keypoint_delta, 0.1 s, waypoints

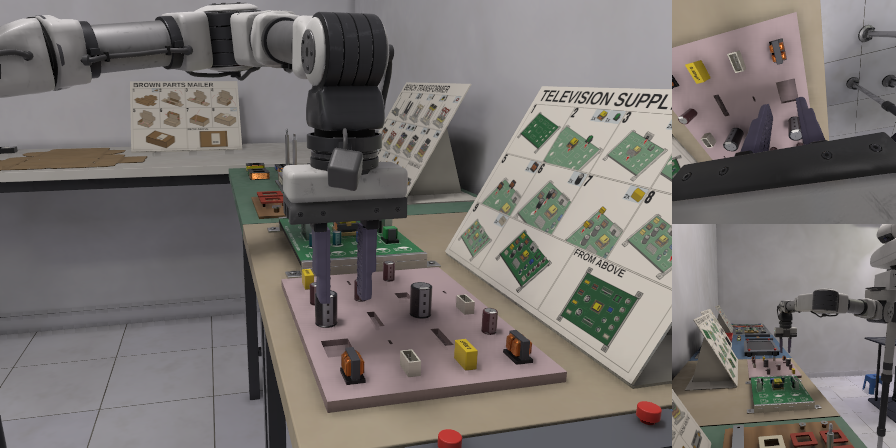R 8 201 525, 0 100 1, -98 0 -22, 30. Base. Camera 279, 0 25 97, 100 0 0

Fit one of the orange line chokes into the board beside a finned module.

R504502461502500498502500498 B500500500
